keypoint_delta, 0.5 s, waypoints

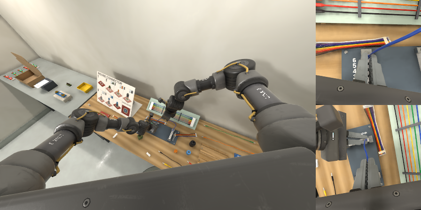R 45 651 373, -25 96 12, 43 0 90, 2. L -14 779 386, 43 75 50, 76 0 -65, 5. Base. Camera 829, 0 80 59, 100 0 0

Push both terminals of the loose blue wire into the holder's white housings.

R500500501502501504498501496 L500499502495503500503503494 B500500500
